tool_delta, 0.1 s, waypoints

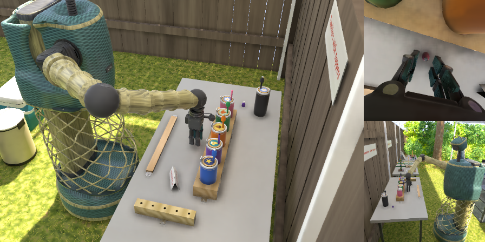R 61 1108 1236, 1 100 0, -27 0 -96, 35. Base. Camera 1147, 0 63 78, 100 1 0

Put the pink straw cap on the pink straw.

R498501514499500500500
